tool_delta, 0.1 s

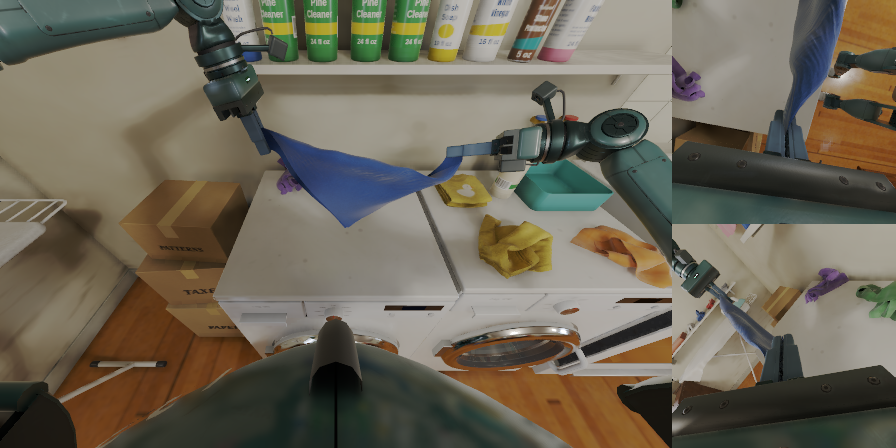R 232 212 416, -87 31 38, 48 42 77, 2. L -137 197 406, 23 97 -1, 0 -1 -100, 2. Base. Head 0 45. Camera 1356, 0 71 71, 100 0 0

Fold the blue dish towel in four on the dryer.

R492506498504500498498 L501500491500493501498 B500500500
